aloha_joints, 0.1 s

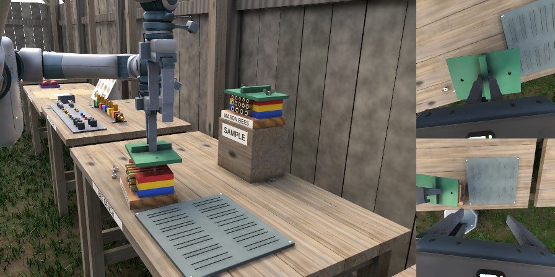R joints -20 133 26 116 127 -73 38, 481 -362 321, 0 0 -100, 0 -100 0, 128. L joints 88 3 -83 98 -92 97 -85, 510 -107 153, 0 0 -100, 0 -100 0, 17. Torso joints 703. Base. Camera 289 -1192 495, 34 90 -28, 94 -35 2
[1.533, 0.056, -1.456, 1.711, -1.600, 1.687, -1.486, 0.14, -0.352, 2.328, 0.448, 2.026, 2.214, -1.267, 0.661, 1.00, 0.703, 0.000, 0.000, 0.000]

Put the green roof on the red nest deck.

[1.527, 0.054, -1.460, 1.723, -1.600, 1.687, -1.472, 0.07, -0.352, 2.329, 0.448, 2.026, 2.214, -1.267, 0.661, 1.00, 0.703, 0.000, 0.000, 0.000]
